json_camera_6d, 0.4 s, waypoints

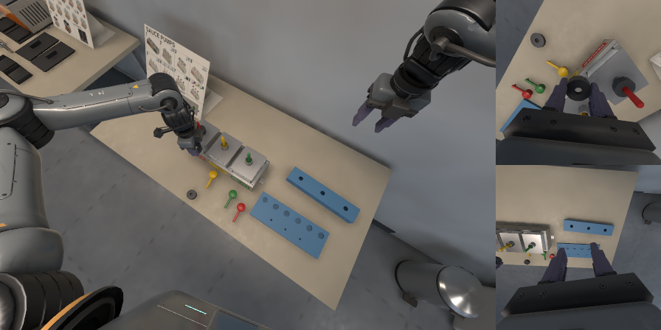R 304 -107 476, 0 36 93, 94 32 -12, 46. L -204 -68 739, 0 37 93, 3 -93 37, 42. Base. Head 19 69. Camera 863, 0 -36 -93
{"right": {"position": [0.304, -0.107, 0.476], "rotation": [0.340, -0.878, 0.338, 0.940, 0.317, -0.123], "gripper": 0.046}, "left": {"position": [-0.204, -0.068, 0.739], "rotation": [-1.000, -0.026, 0.015, 0.029, -0.930, 0.366], "gripper": 0.042}, "base": [0.000, 0.000, 0.000], "head": [0.330, 1.197]}

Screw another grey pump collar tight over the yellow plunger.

{"right": {"position": [0.303, -0.107, 0.476], "rotation": [0.340, -0.878, 0.338, 0.940, 0.317, -0.122], "gripper": 0.046}, "left": {"position": [-0.152, -0.107, 0.698], "rotation": [-0.851, 0.490, -0.190, -0.525, -0.792, 0.310], "gripper": 0.032}, "base": [0.000, 0.000, 0.000], "head": [0.329, 1.195]}
